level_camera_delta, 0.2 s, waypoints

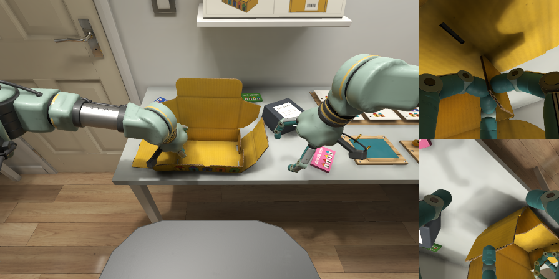R 225 393 329, -11 97 23, -97 -6 -22, 91, tips 0 -54 147, 46 27 147, -46 27 147. L -106 494 436, 6 86 51, -100 3 7, 1, tips 0 10 132, 5 -5 129, -7 -5 130. Base. Head 0 47. Camera 529, 0 73 68, 100 0 0

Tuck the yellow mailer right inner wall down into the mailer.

R503538509500501501501t500499500i501501500m499501500 L499505499499500500509t500482484i481513480m520512480 B500500499 E500500
